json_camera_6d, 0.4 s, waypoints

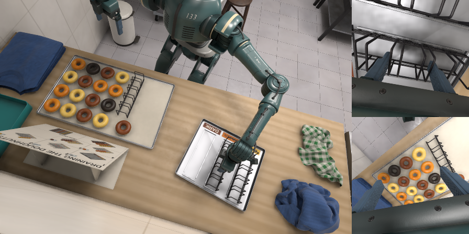R -277 -389 843, -9 41 91, 79 59 -19, 110. L 217 207 920, -10 41 91, -46 79 -40, 71. Base. Camera 1738, 9 -41 -91
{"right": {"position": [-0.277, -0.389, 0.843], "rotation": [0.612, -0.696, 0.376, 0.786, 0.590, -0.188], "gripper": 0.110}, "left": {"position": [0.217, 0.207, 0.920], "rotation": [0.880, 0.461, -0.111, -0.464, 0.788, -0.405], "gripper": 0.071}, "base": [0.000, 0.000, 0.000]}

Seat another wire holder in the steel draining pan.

{"right": {"position": [-0.277, -0.389, 0.843], "rotation": [0.612, -0.696, 0.376, 0.786, 0.590, -0.188], "gripper": 0.110}, "left": {"position": [0.216, 0.211, 0.927], "rotation": [0.880, 0.462, -0.111, -0.465, 0.789, -0.402], "gripper": 0.086}, "base": [0.000, 0.000, 0.000]}
